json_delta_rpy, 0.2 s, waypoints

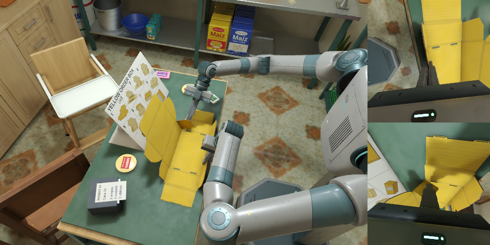R 664 -126 65, 18 61 -77, -98 11 -14, 0. L 536 67 49, 27 0 -96, 96 -1 27, 3. Base. Camera 524 606 1004, 13 -60 -79, -97 -24 2

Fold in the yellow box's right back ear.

{"right": {"position": {"x": 13.2, "y": 39.0, "z": 10.3}, "rotation": {"roll": -3.0, "pitch": 0.6, "yaw": 0.5}}, "left": {"position": {"x": 0.1, "y": 0.0, "z": -1.9}, "rotation": {"roll": 0.0, "pitch": 0.3, "yaw": 0.3}, "grip": 0.00}, "base": {"forward": 0.1, "left": -0.1, "turn_left": 0.0}}
